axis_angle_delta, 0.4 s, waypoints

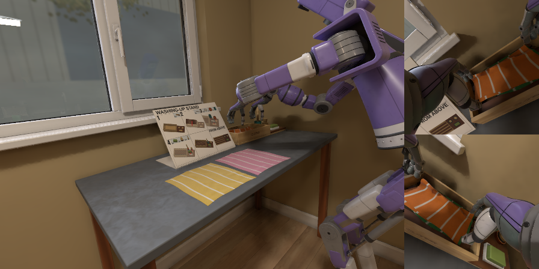R 639 -115 132, 7 0 -100, 100 -1 7, 64, tips 15 8 125, 21 87 125, 4 87 125, -13 84 122. L 642 74 131, 7 0 -100, -100 0 -7, 66, tips 15 -7 125, 21 -88 126, 4 -88 125, -12 -84 122. Base. Camera -180 970 329, 78 -59 -21, -61 -79 -8

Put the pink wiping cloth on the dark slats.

right position: -11.6 5.5 -1.0; rotation: -0.13 0.96 0.23 2.0; gripper: 7.6; thumb: 0.0 -0.6 0.0; index: 0.0 0.5 0.0; middle: 0.0 0.6 0.0; ring: 0.0 0.9 0.0
left position: -11.7 4.8 -0.9; rotation: 0.18 0.98 0.00 2.2; gripper: 7.6; thumb: 0.0 0.5 0.0; index: 0.0 -0.5 0.0; middle: 0.0 -0.5 0.0; ring: 0.0 -0.9 0.0
base: 0.0 0.0 0.0
